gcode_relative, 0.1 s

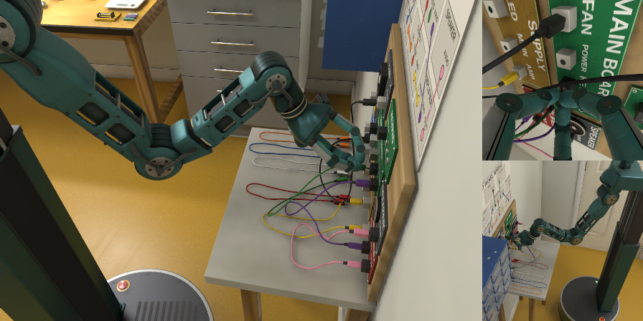R 622 45 174, 77 -41 -49, 19 -58 79, 4, tips 0 -12 153, 4 2 149, -12 7 152. Camera 447 -539 746, -6 72 -69, 100 3 -6

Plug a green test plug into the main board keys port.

G91 G1 X2.1 Y-0.4 Z0.1 A0.0 B0.0 C0.0 S0.0
M100 (thumb) 0.0 1.8 -0.7
M100 (index) -1.6 -0.9 -1.4
M100 (middle) 1.7 -1.1 -1.5
